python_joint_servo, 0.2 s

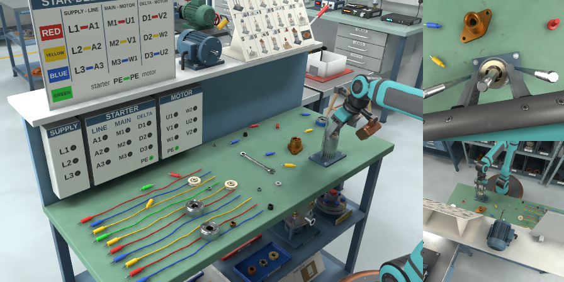R joints 14 -24 121 10 60 156, 495 -77 118, 42 5 -91, 12 -99 1, 43. Base. Camera -304 1097 811, 70 -53 -48, -60 -80 2
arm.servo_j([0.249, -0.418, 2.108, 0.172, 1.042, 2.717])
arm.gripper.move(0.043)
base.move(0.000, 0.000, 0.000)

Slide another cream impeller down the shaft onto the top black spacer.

arm.servo_j([0.248, -0.417, 2.110, 0.173, 1.042, 2.717])
arm.gripper.move(0.037)
